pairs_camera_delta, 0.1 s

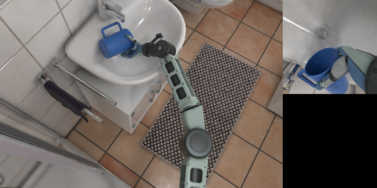R -81 -249 1090, -86 -51 1, -26 45 86, 81, tips 13 -13 102, 18 94 101, 4 93 104, -10 90 102, -23 89 84. Camera 1746, 2 -36 -93

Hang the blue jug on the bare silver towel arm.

position x=+0 y=+0 z=-1 rotation rx=-0.1 ry=-0.1 rz=+0.0 grip=-2 thumb thumb_x=-4 thumb_y=+31 thumb_z=+2 index index_x=+0 index_y=-26 index_z=+5 middle middle_x=+0 middle_y=-19 middle_z=+2 ring ring_x=+0 ring_y=-12 ring_z=+3 little little_x=+0 little_y=+0 little_z=+0
